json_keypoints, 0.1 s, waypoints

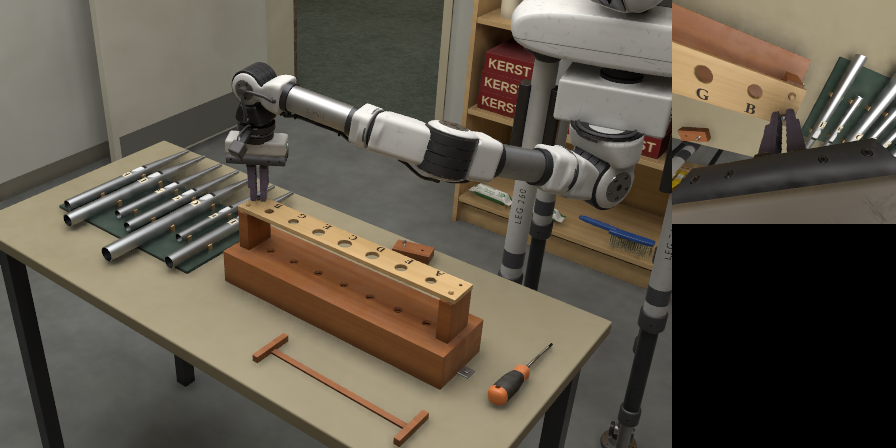R 522 -579 172, 0 0 -100, 35 -94 0, 8. Base. Camera 1710 154 933, -78 -37 -51, -44 90 1
{"arm": {"points": [521.9, -578.0, 291.7, 516.8, -565.5, 171.7, 526.6, -591.6, 171.8]}, "base": [0.0, 0.0, 0.000]}

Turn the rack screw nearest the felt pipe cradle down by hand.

{"arm": {"points": [522.6, -578.5, 291.8, 524.8, -568.4, 171.9, 521.3, -588.1, 171.8]}, "base": [0.5, 0.1, 0.000]}
